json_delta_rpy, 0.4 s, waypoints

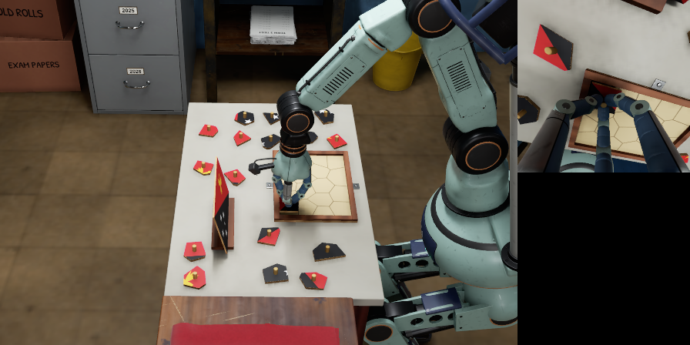R 400 38 37, 1 0 -100, -22 -98 0, 4, tips 0 -10 146, 9 5 146, -9 5 146. Base. Camera 486 1253 1178, -1 -75 -66, -100 0 1

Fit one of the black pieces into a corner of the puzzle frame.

{"arm": {"position": {"x": -2.0, "y": 0.0, "z": -4.0}, "rotation": {"roll": -0.1, "pitch": 0.3, "yaw": 0.1}, "grip": 0.00, "thumb": {"thumb_x": 0.0, "thumb_y": 12.3, "thumb_z": -6.4}, "index": {"index_x": -16.4, "index_y": -8.7, "index_z": -10.2}, "middle": {"middle_x": 15.0, "middle_y": -8.1, "middle_z": -9.4}}, "base": {"forward": -0.2, "left": 0.2, "turn_left": 0.0}}
